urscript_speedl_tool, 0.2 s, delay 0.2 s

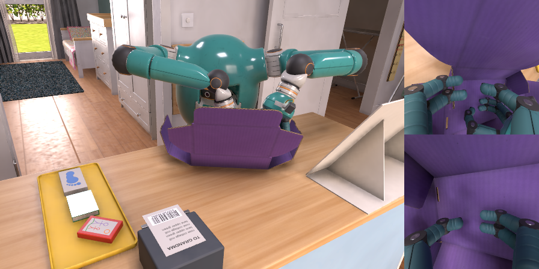R 129 458 851, 33 93 -15, -94 33 3, 26, tips 0 -22 129, 12 21 131, -12 20 131. L 177 379 764, -41 86 -29, -91 -41 6, 23, tips 0 22 129, 12 -22 131, -12 -14 127. Base. Camera 1269, 1 42 91, 100 -3 0

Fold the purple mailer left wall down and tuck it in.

speedl(in_tool([0.008, -0.027, -0.063, 0.00, 0.00, 0.00]), a=5) # right
rq_move(191) # right
set_thumb([0.000, 0.000, 0.000]) # right
set_index([0.000, 0.000, 0.000]) # right
set_middle([0.000, 0.000, 0.000]) # right
speedl(in_tool([-0.085, -0.013, -0.001, -0.03, 0.24, -0.02]), a=5) # left
rq_move(193) # left
set_thumb([0.000, 0.000, 0.000]) # left
set_index([0.000, 0.000, 0.000]) # left
set_middle([0.000, -0.016, 0.003]) # left
set_base([0.000, 0.000, 0.00])
